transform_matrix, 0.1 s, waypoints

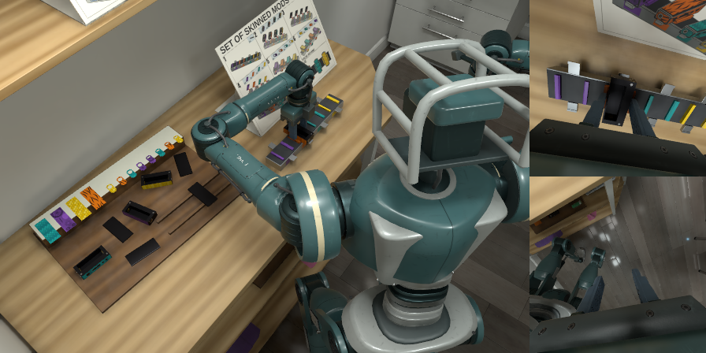R 302 -262 1004, 0 0 -100, 49 -87 1, 50. L 481 125 851, -2 -1 -100, 65 -76 0, 41. Base. Camera -421 374 1876, 59 -9 -80, -20 -98 -3
right matrix: 0.873 0.488 0.003 0.302 0.488 -0.873 -0.004 -0.262 0.001 0.005 -1.000 1.004; gripper: 0.050
left matrix: 0.763 0.646 -0.020 0.481 0.646 -0.763 -0.012 0.125 -0.023 -0.004 -1.000 0.851; gripper: 0.041
base: 0.000 0.000 0.000

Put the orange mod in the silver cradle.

right matrix: 0.873 0.488 0.003 0.303 0.488 -0.873 -0.004 -0.262 0.001 0.005 -1.000 1.004
left matrix: 0.760 0.649 -0.027 0.482 0.649 -0.761 -0.018 0.126 -0.032 -0.004 -0.999 0.851; gripper: 0.050
